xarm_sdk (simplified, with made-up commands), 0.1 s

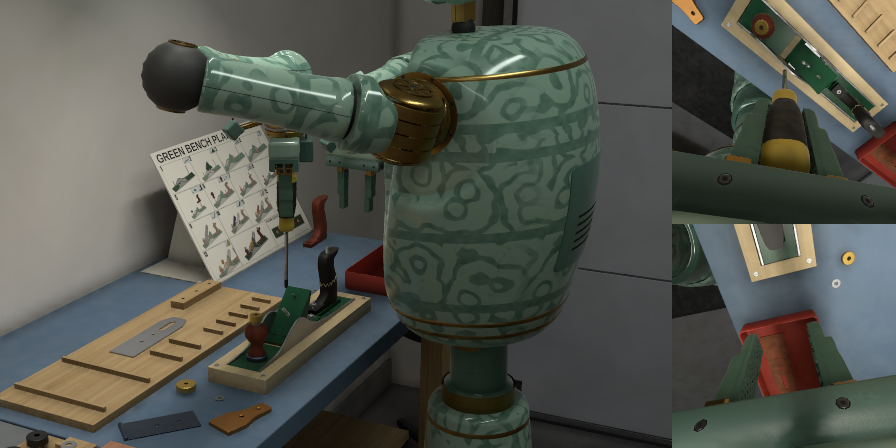R 341 -166 1083, 1 1 -100, 100 -1 1, 42. L 325 135 1158, 0 -2 -100, 44 -90 2, 29. Base. Camera -441 1504 1616, 42 -86 -30, -90 -44 0
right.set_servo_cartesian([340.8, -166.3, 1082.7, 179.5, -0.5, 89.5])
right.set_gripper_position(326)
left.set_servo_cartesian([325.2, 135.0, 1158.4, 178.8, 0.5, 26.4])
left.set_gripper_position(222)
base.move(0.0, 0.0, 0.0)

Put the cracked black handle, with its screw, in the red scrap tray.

right.set_servo_cartesian([346.7, -114.9, 1071.0, 179.3, -0.4, 89.4])
left.set_servo_cartesian([317.2, 192.1, 1149.9, 179.3, 0.0, 24.7])
left.set_gripper_position(146)
base.move(0.0, 0.1, 0.0)
